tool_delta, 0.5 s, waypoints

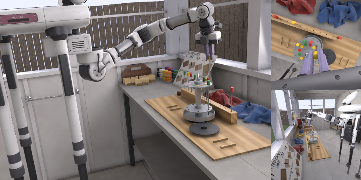R 350 199 1244, 13 98 14, 73 0 -68, 13. Base. Camera 1376, -2 26 97, 100 8 0

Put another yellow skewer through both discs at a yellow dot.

R481499597500498500495 B500501500
